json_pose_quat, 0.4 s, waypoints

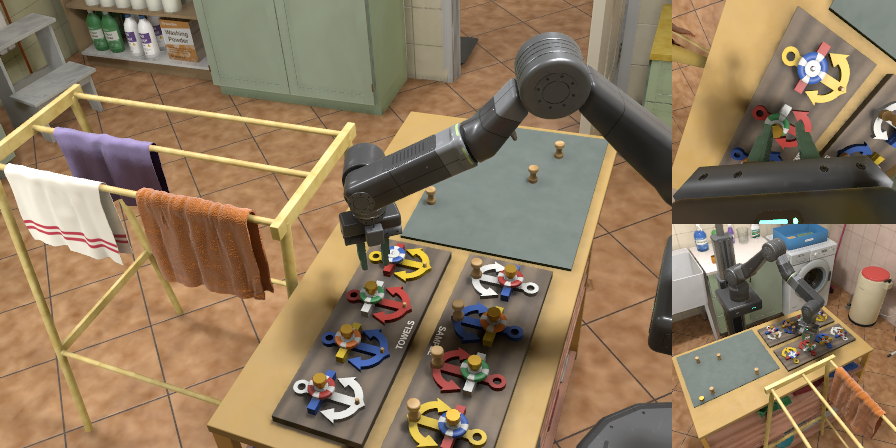R 686 161 111, 0 0 -100, -81 -58 0, 32. Base. Camera 199 1127 1109, 39 -67 -64, -90 -41 -12
{"arm": {"position": [0.686, 0.161, 0.111], "rotation": [0.001, -0.890, 0.456, 0.000], "gripper": 0.032}, "base": [0.000, 0.000, 0.000]}

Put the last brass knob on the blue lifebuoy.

{"arm": {"position": [0.686, 0.010, 0.118], "rotation": [0.000, -0.963, 0.271, -0.003], "gripper": 0.036}}
